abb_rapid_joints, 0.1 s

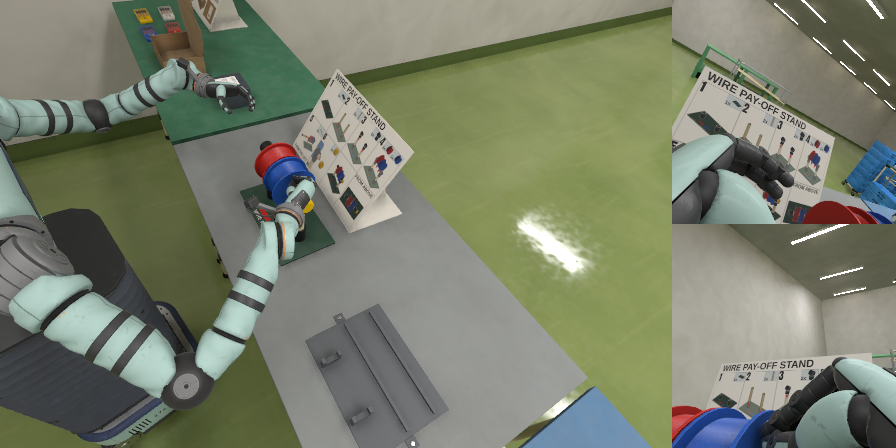R joints 27 61 -8 105 89 -29 45, 580 -258 224, 38 82 -44, 89 -18 43, 0, tips 11 34 105, 18 40 105, 4 41 105. L joints 56 31 -19 85 103 -54 63, 602 17 259, -19 -97 -18, -98 19 0, 45, tips 12 -10 104, 18 -68 106, 3 -68 105. Torso joints 238. Base. Camera 208 -742 833, 46 42 -78, 75 -66 9
T_ROB_R: MoveAbsJ [27.5,60.6,-7.7,105.5,89.3,-28.6,44.8], vmax, fine, tool0;
T_ROB_R: g_MoveTo 0.0;
T_ROB_R: Set_thumb [11.3,33.9,104.6];
T_ROB_R: Set_index [17.8,40.2,104.7];
T_ROB_R: Set_middle [3.9,41.0,105.1];
T_ROB_L: MoveAbsJ [56.5,30.6,-19.3,85.2,103.3,-54.3,62.5], vmax, fine, tool0;
T_ROB_L: g_MoveTo 45.3;
T_ROB_L: Set_thumb [12.2,-10.2,104.4];
T_ROB_L: Set_index [17.8,-68.1,105.7];
T_ROB_L: Set_middle [3.1,-68.1,105.4];
Set_torso [237.7];
Set_base [0.0,0.0,0.0];

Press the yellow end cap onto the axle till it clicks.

T_ROB_R: MoveAbsJ [27.5,60.6,-7.8,105.5,89.2,-28.6,44.8], vmax, fine, tool0;
T_ROB_R: Set_thumb [12.2,38.4,103.4];
T_ROB_R: Set_index [17.9,40.6,104.5];
T_ROB_R: Set_middle [3.3,40.3,103.8];
T_ROB_L: Set_thumb [11.7,-9.4,104.2];
T_ROB_L: Set_index [17.8,-68.0,105.7];
